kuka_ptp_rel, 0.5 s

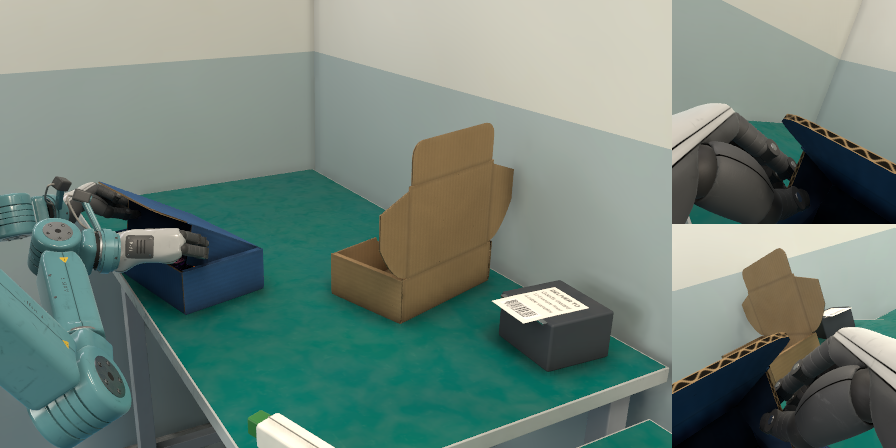R joints 39 14 -61 114 -44 -95 134, 556 -79 905, 86 28 -42, 38 -90 19, 0, tips 17 40 124, 21 60 127, 4 52 124. L joints 35 27 -52 121 -34 -80 132, 572 132 907, 82 -39 -42, -50 -84 -19, 0, tips 18 -39 124, 23 -57 128, 5 -50 124. Torso joints 228. Base. Camera -90 -1049 1374, 66 66 -35, 71 -71 0

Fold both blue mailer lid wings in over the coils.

R: PTP_REL {A1 -1.43, A2 0.99, A3 -0.93, A4 -1.17, A5 -2.45, A6 1.95, A7 3.01}
R: GRIP(0.0)
R: SET_thumb({thumb_x 1.0, thumb_y -2.4, thumb_z 1.1})
R: SET_index({index_x 0.3, index_y 4.4, index_z 1.9})
L: PTP_REL {A1 -1.84, A2 0.91, A3 -0.52, A4 -1.21, A5 -3.21, A6 2.92, A7 3.17}
L: SET_thumb({thumb_x 1.8, thumb_y 2.2, thumb_z 1.1})
L: SET_index({index_x 0.6, index_y -4.9, index_z 2.4})
